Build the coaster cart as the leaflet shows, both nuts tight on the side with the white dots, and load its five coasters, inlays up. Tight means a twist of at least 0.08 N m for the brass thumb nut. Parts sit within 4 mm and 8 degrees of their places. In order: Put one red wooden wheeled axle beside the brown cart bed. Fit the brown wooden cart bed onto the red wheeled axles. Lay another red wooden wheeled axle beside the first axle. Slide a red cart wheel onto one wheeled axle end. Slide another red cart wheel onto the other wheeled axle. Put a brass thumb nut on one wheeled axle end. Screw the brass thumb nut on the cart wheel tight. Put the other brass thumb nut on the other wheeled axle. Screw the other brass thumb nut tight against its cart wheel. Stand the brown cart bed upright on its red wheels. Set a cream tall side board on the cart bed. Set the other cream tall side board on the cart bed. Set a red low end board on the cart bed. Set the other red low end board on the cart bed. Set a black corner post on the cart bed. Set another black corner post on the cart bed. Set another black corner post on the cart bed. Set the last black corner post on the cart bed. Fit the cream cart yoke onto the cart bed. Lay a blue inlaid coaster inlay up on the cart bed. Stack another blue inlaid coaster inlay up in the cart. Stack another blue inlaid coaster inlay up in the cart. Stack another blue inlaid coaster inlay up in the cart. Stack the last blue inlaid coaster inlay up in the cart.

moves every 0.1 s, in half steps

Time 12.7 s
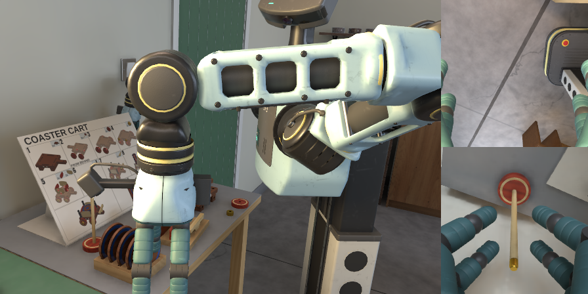C517 R416598584483599501497500400030t519477631i519523631m481523631r481477631e502534582 L491568343500600500492500600112t519566631i519434631m481434631r481566631e567506351

hold
Rt500505500i500495500m500495500r500505500
hold
Rt500505500i500495500m500495500r500505500
Rt500505500i500495500m500495500r500505500
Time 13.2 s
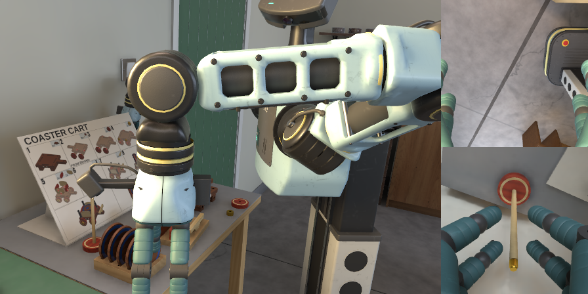C517 R416598584483599501497500400021t519482631i519519631m481519631r481481631e502534582 L491568343500600500492500600112t519566631i519434631m481434631r481566631e567506351

Rt500505500i500495500m500495500r500505500
Rt500505500i500495500m500495500r500505500
Rt500505500i500495500m500495500r500505500
Rt500504500i500495500m500495500r500505500
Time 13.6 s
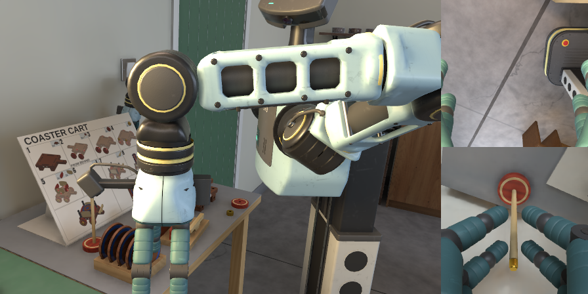C517 R416598584483599501497500400009t519488631i519513631m481513631r481487631e502534582 L491568343500600500492500600112t519566631i519434631m481434631r481566631e567506351

Rt500504499i500494498m500494498r500506498
Rt500510495i500484493m500484493r500516493
Rt500515492i500477487m500476487r500524487
Rt500511494i500483491m500480489r500520489
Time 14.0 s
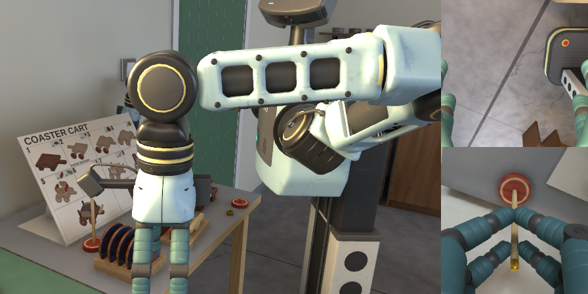C517 R416598584483599501497500400000t519494629i519505628m481509630r481491630e502534582 L491568343500600500492500600112t519566631i519434631m481434631r481566631e567506351

Rt500509496i500487493m500482491r500518491
Rt500508497i500488494m500483492r500517492
hold
Rt500507497m500484492r500516492
R504490501t500506497i500490495m500486493r500515493
R507474500t500496502i500504503m500500501r500500501
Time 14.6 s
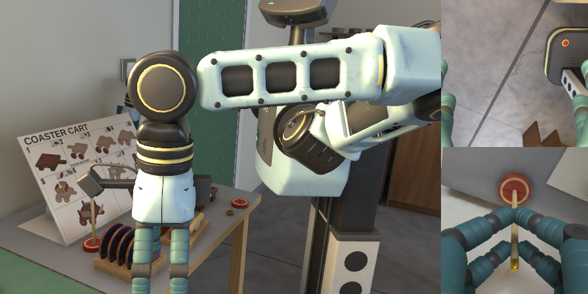C517 R416598584483599501497500400000t519494629i519505629m481509630r481490630e502534582 L491568343500600500492500600112t519566631i519434631m481434631r481566631e567506351

R523460498500496500500
R549454494500488500500m500500501
R580454488500478500500
R602454481500468500500i500501500
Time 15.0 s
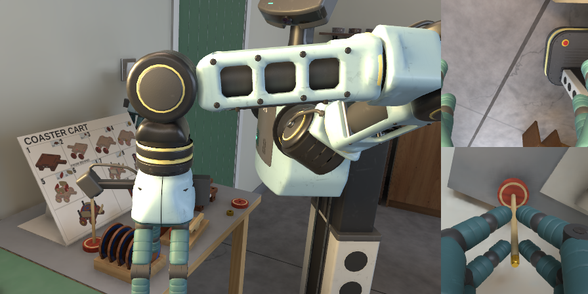C517 R425590583482598500505501400002t519490631i519509631m481511632r481489632e509534586 L491568343500600500492500600112t519566631i519434631m481434631r481566631e567506351

R613456472498462499500m500498500r500502500
R615460461498460499500m500498499
R611462449499458497500r500501500
R607462437499458497500m500500499
